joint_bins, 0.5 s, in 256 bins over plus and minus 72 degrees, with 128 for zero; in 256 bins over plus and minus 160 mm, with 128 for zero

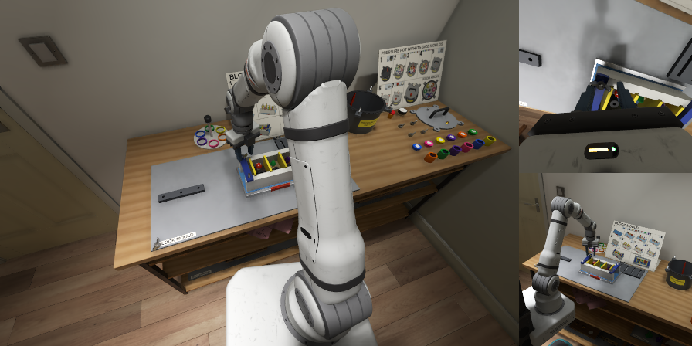R joints -16 26 107 0 48 -18, 546 141 120, 0 0 -100, 56 -83 0, 42. Torso joints 452. Base. Camera -1 142 678, 63 -6 -77, -10 -99 0

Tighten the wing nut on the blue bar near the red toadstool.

127 128 129 128 127 129 97 128 128 128 128
